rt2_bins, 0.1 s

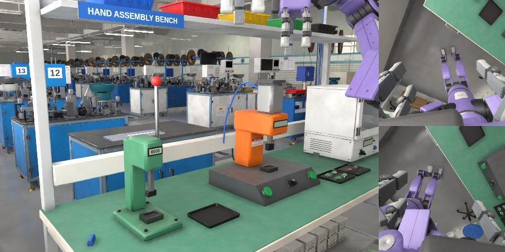R 325 -258 1368, 2 11 -99, -7 -99 -11, 128. L 485 54 1415, 0 0 -100, 0 -100 0, 128. Camera 513 720 1318, 11 -98 -17, -99 -11 0

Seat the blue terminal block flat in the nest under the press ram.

0 133 133 129 145 129 118 0 128 128 128 128 128 128 0
